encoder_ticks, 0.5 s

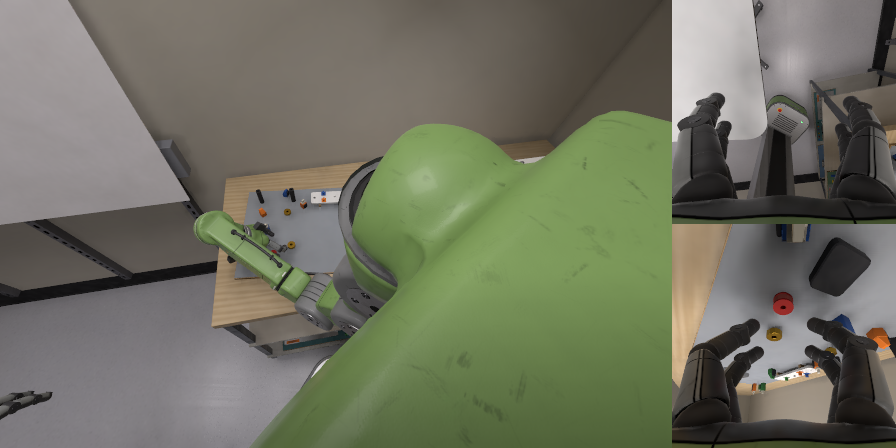R joints -3 5 19 85 89 149 123, 475 -290 67, -9 -46 -88, 98 -20 0, 52, tips 19 -34 147, 18 34 147, -18 34 147, -18 -34 147. L joints 16 -3 73 48 107 163 -148, 515 323 202, 0 0 -100, 52 -85 0, 126, tips 18 74 147, 18 -74 147, -18 -74 147, -18 74 147. Torso joints 807. Base. Head -56 55. Camera 74 -60 782, 32 -48 -82, -83 -56 0
2012,2104,2263,3014,3063,3743,3446,52,19,-34,147,18,34,147,-18,34,147,-18,-34,147,2233,2019,2877,2592,3264,3902,362,126,18,74,147,18,-74,147,-18,-74,147,-18,74,147,807,0,0,2048,1410,2674

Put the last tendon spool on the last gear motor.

2013,2130,2192,3008,3153,3648,3548,16,19,-17,147,18,16,147,-18,16,147,-18,-17,147,2233,2019,2877,2592,3264,3902,362,126,18,74,147,18,-74,147,-18,-74,147,-18,74,147,807,0,0,2048,1411,2674
